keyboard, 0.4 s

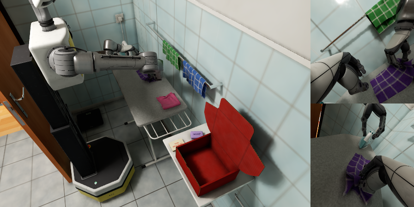R -89 949 1270, -5 99 12, -36 -13 92, 0, tips 18 47 131, 25 61 135, 7 63 135, -11 59 132. L -211 840 1388, 34 93 15, -86 37 -36, 27, tips 15 -29 134, 25 -72 135, 7 -72 135, -11 -73 131. Base. Camera 999, -4 70 71, 100 6 0

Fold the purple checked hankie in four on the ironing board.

R> a9 r10 s26 i3 e6 j1 ring 0 -1 0
